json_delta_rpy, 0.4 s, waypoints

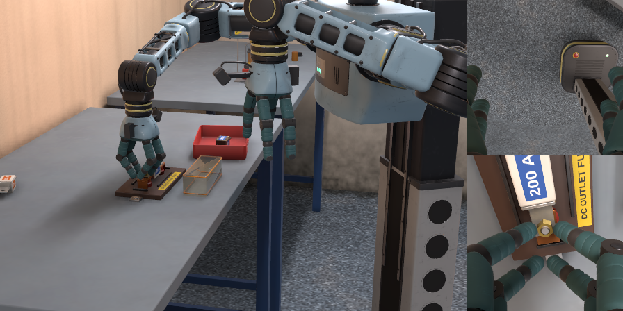R 515 -133 902, 0 0 -100, -79 61 0, 14, tips 18 -15 130, 19 16 131, -19 9 129, -19 -9 129. L 362 360 1105, 0 0 -100, 0 -100 0, 112, tips 19 66 131, 19 -66 131, -19 -66 131, -19 66 131. Base. Camera 712 1545 1466, -23 -93 -30, -97 24 0

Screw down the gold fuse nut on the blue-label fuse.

{"right": {"position": {"x": -19.8, "y": 2.6, "z": 0.1}, "rotation": {"roll": 0.0, "pitch": 0.1, "yaw": 64.7}, "grip": 0.14, "thumb": {"thumb_x": 0.0, "thumb_y": -0.7, "thumb_z": 0.0}, "index": {"index_x": 0.0, "index_y": -0.3, "index_z": -0.2}, "middle": {"middle_x": 0.0, "middle_y": 5.7, "middle_z": 1.0}, "ring": {"ring_x": 0.0, "ring_y": -5.7, "ring_z": 1.0}}, "left": {"position": {"x": 0.1, "y": -0.1, "z": 0.2}, "rotation": {"roll": -0.1, "pitch": 0.0, "yaw": 0.0}}, "base": {"forward": 0.0, "left": 0.1, "turn_left": 0.0}}
